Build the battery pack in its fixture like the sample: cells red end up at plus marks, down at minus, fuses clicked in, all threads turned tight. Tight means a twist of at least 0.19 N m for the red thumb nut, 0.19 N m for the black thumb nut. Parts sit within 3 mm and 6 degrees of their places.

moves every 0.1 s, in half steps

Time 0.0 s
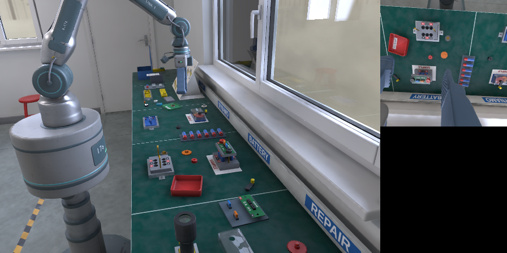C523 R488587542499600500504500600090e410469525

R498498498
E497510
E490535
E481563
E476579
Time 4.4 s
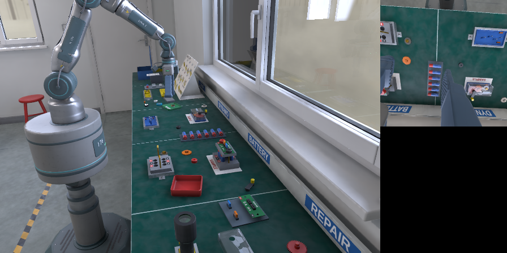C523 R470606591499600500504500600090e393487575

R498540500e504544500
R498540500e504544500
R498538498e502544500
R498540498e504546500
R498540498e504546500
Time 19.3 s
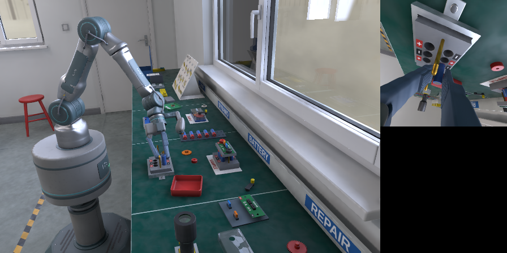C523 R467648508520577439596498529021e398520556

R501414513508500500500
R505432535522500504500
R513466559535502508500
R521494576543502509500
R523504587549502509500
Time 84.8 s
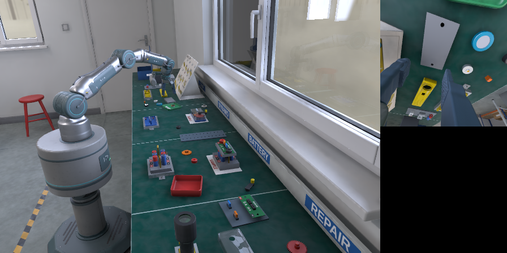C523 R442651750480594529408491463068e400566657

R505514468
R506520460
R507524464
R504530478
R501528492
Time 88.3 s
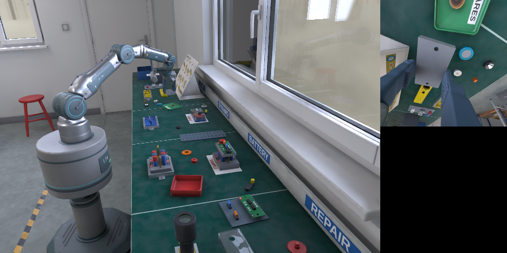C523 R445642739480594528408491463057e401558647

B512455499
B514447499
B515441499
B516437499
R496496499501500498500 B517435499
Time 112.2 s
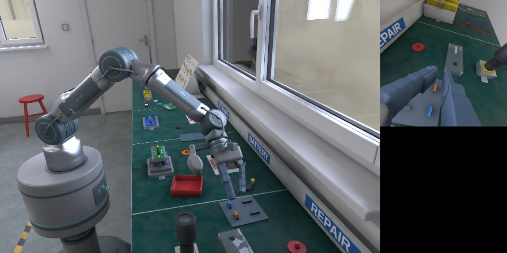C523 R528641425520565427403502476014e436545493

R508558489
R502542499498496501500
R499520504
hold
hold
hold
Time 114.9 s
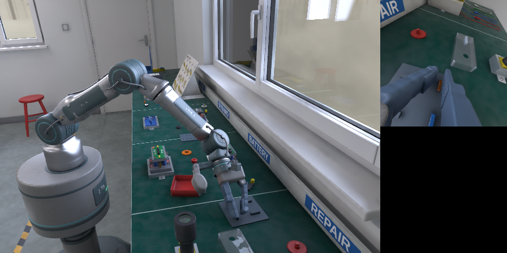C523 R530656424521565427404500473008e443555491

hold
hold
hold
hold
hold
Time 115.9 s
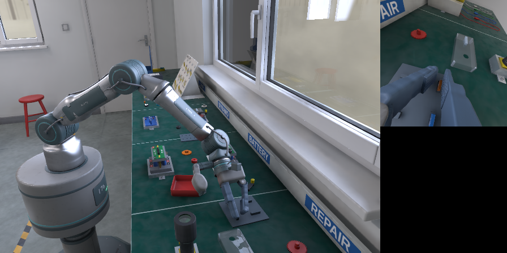C523 R530656424521564426404500473014e443555491

R496494501
hold
hold
R499496502500500500486
hold
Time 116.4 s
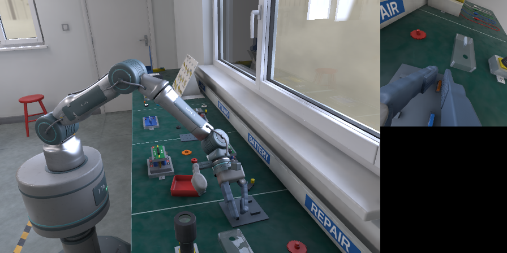C523 R530655424521564426404500473014e443555491

hold
hold
hold
hold
hold
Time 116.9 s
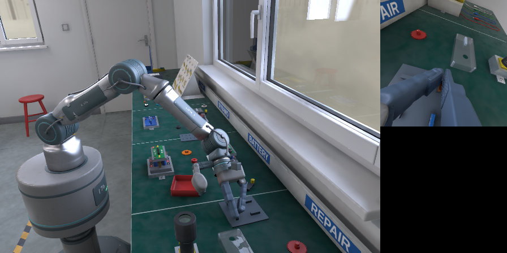C523 R530655424521564426404500473003e443555491

hold
R498480501
R497458503
R488436513
R479430525500502500500
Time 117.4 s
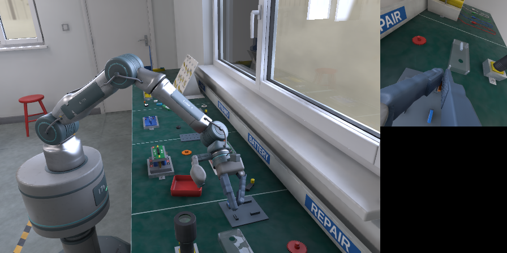C523 R529648425521564426404500472003e440550492

R457440550
R438454574
R426464590500502500500
R421472593501504502500
R419476595501504502500
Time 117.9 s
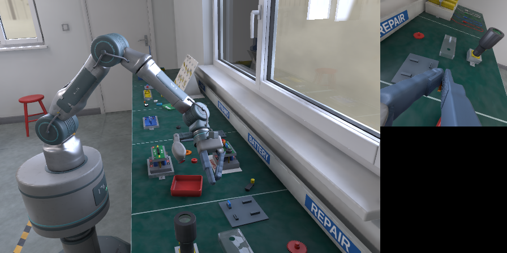C523 R512636446520564426403500474003e428534503

R422476595499504502500
R420474595500504502500
R420476595501504502500
R420476595502504500500
R421476594502504500500
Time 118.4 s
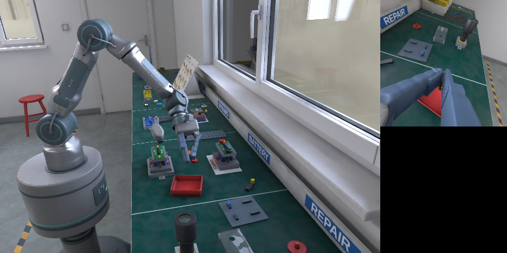C523 R491630470518564425403500476003e414522515

R420476594501504502500
R419476594500504502500
R421476595500504502500
R421476593502504502500
R422476593502504502500
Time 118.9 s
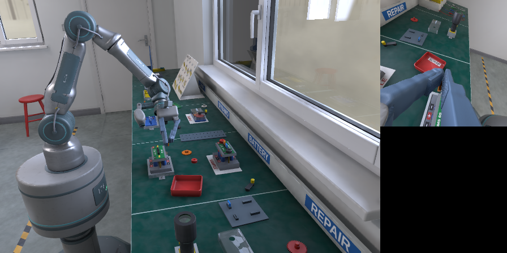C523 R473624492516564425402499478003e398514524

R423484589
R437512572502504502500
R457540548
R480550524
R492542509
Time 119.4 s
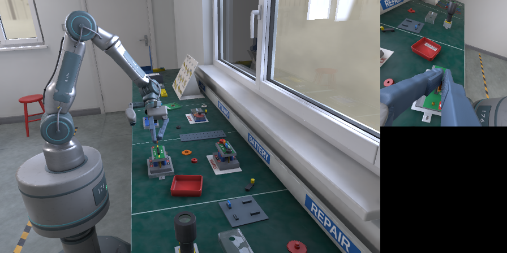C523 R459630509514564424402498480003e395514531

R498524500
hold
R498498500
hold
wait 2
R498500498
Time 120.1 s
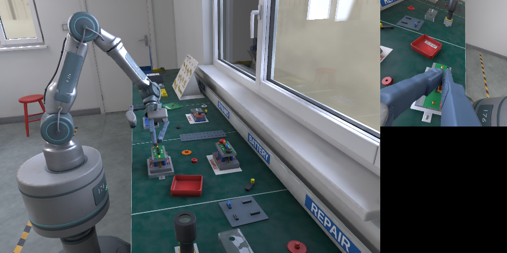C523 R459632509514564425402498480003e397515532

R499500496
hold
hold
hold
R500500498498500500500
R500504498
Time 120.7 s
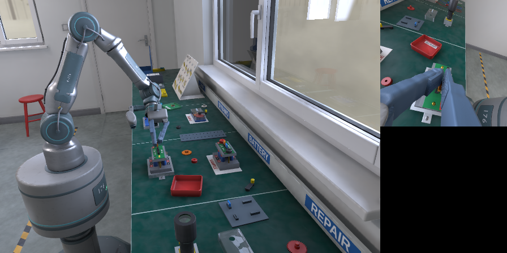C523 R459632508514564424402498480003e398515532

R500506498
R500506498
R498506498
R498506498
R498506500
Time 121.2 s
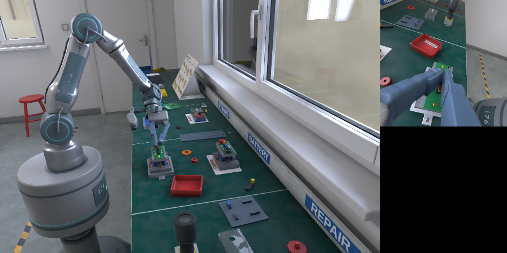C523 R460634508514564424402498480003e400516533

R496510499
R497512497
R498514498
R498516498
R498514498
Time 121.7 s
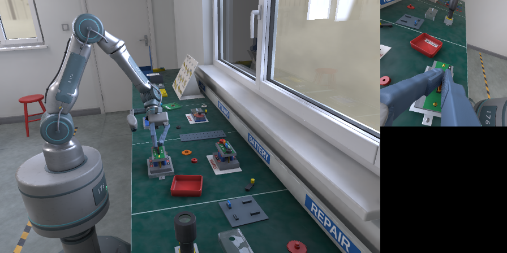C523 R460636508514563424402498480003e401517534

hold
R498510498
R498504498
R498502498
hold
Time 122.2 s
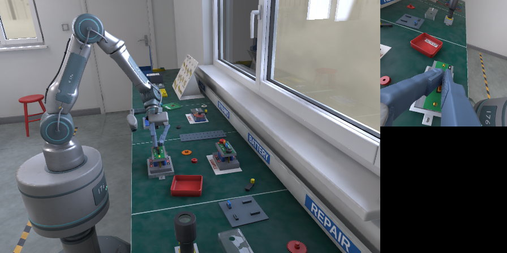C523 R460636508514564424402498480003e401517533

R497502497
hold
hold
R498498500
hold
hold
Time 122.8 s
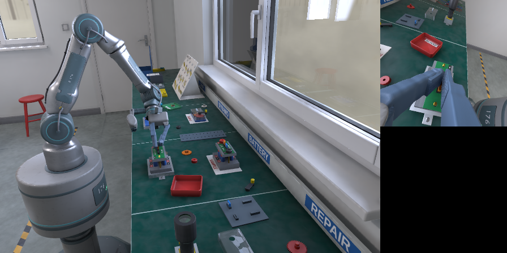C523 R460636508514564424402498480003e401517533

hold
R498498498500500500510
R498498498500500500508
hold
hold
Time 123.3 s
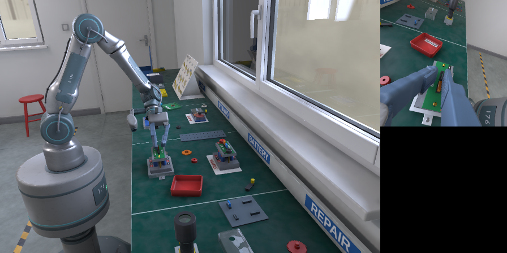C523 R460636508514564424402498480014e401517533

hold
hold
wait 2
R497482497
R497462495
R500444490
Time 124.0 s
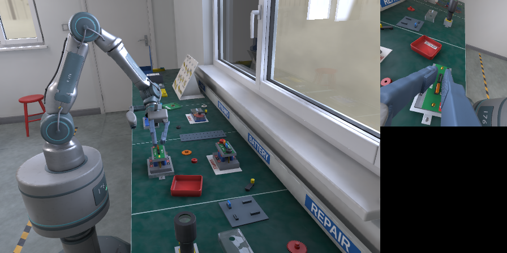C523 R459631508514564424402498480014e398515532

R512442480
R538464455500498498500
R564494430
R578512412498498500500
R581516409498496500500
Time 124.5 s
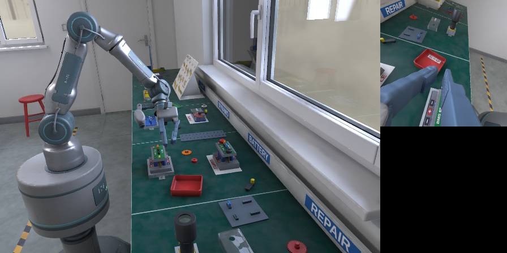C523 R474627492515564424402498479014e400515525

R581516409
R580516410500496498500
R583518410500496498500
R581516410
R581516411499496498500
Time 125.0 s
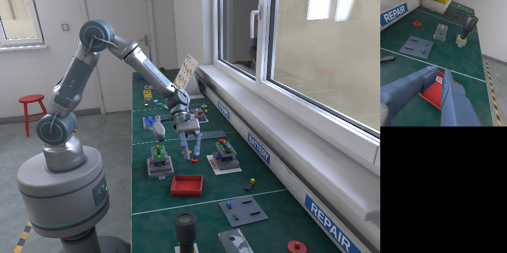C523 R496631469516565425403498477014e415522516

R581518411
R582518411499496498500
R584518412501494496500
R582516411
R577520417499496498500
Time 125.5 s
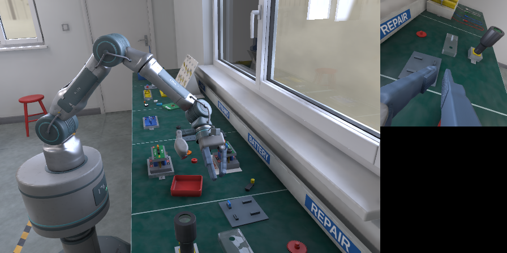C523 R517636446519565426403499475014e429534505

R563538433
R545554454
R523552477
R508540494501498498500
R499522502
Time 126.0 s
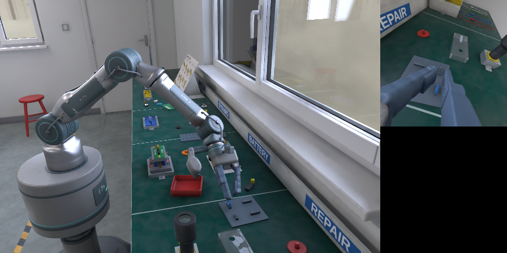C523 R526647437520565426404500474014e439546498

hold
hold
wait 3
R497498503
R497498505
hold
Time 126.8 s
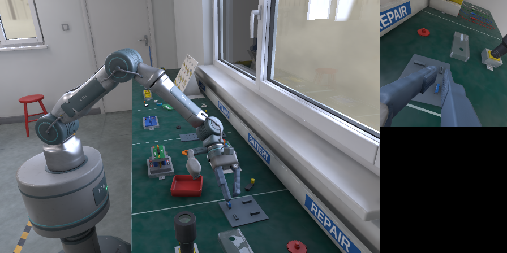C523 R526649437521565426404500473014e439547498

hold
hold
R498510499
R499524498
R499532498
R498526499498498499500
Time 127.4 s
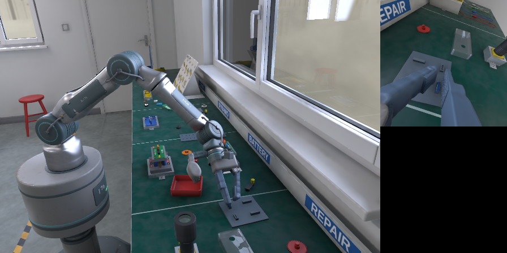C523 R526653437520565426404500473014e441549498

R499514502
R501502504
R501496502
R499496502
hold
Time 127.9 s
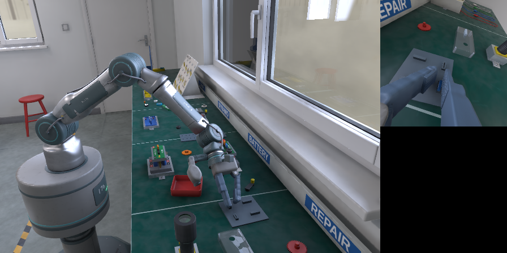C523 R526656437521564426404500472014e442550498

R498496501500500500486
hold
hold
hold
R499498502
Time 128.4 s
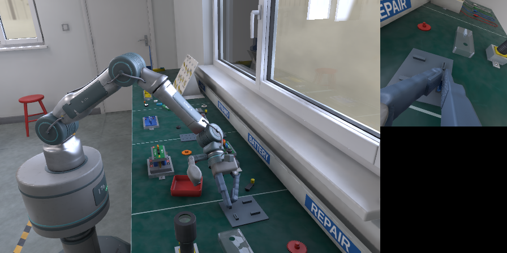C523 R526655437521564426404500472004e442550498

hold
hold
hold
R498498499500500500510
R498498499500500500508
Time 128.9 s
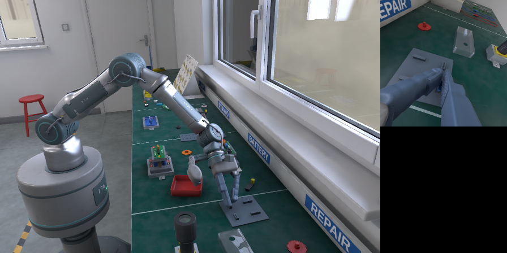C523 R526655437521564426404500472004e442550498

hold
hold
R498496501
R496494501
hold
R499494502
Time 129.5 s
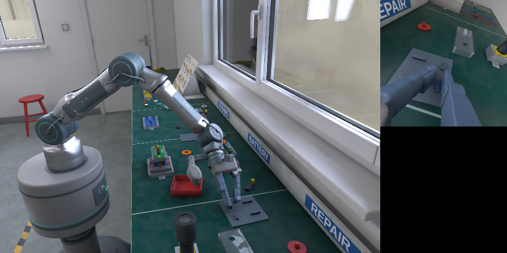C523 R526655437521564426404500472014e442550498

hold
R499498502500500500486
hold
hold
hold
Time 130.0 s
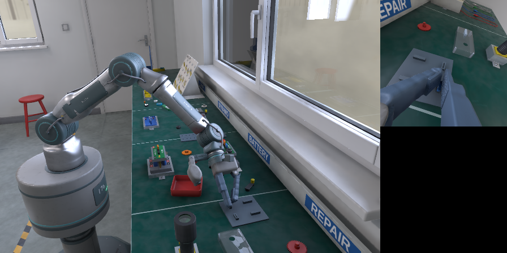C523 R526655437521564426404500472004e442550498

hold
hold
hold
hold
R498496501500500500510
R498496501500500500508
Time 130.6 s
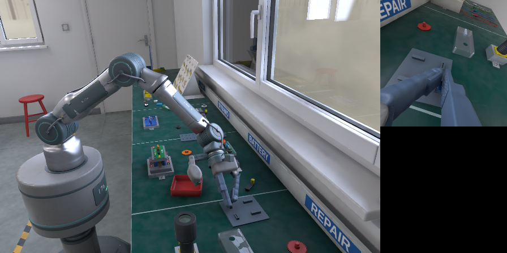C523 R526655437521564426404499473003e442550498

hold
hold
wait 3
R496494501
hold
R500496500
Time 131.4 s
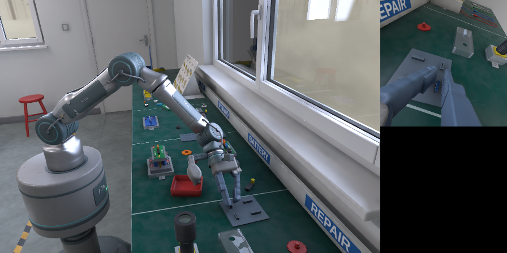C523 R526655437521564426404500473014e441550498

hold
R499498502500500500486
hold
hold
hold
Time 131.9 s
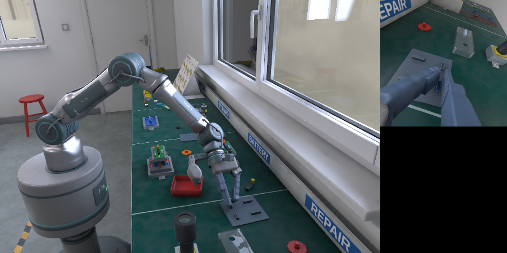C523 R526655437521564426404499473004e442550498

hold
hold
hold
hold
R498498499500500500508
